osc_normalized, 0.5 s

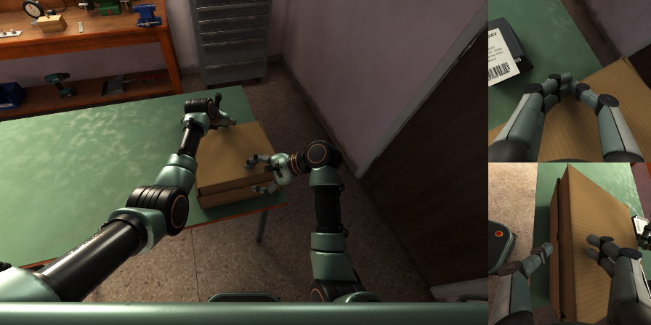R 488 -28 145, 17 71 -69, 87 22 45, 51, tips 0 -34 146, 12 33 147, -12 33 146. L 754 68 124, 58 -25 -77, -29 -95 9, 0, tips 0 6 145, 12 -4 147, -12 -3 146. Base. Head 0 54. Camera 126 0 733, 58 0 -81, 0 -100 0

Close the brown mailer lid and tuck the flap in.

[-0.046, -0.010, -0.149, -0.007, 0.025, 0.000, 0.23, 0.000, 0.000, 0.000, 0.000, 0.000, 0.000, 0.000, 0.000, 0.000, -0.006, -0.005, -0.001, 0.070, -0.053, -0.004, 1.00, 0.000, 0.000, 0.000, 0.000, 0.000, 0.000, 0.000, 0.000, 0.000, 0.000, 0.000, 0.000, 0.000, 0.000]
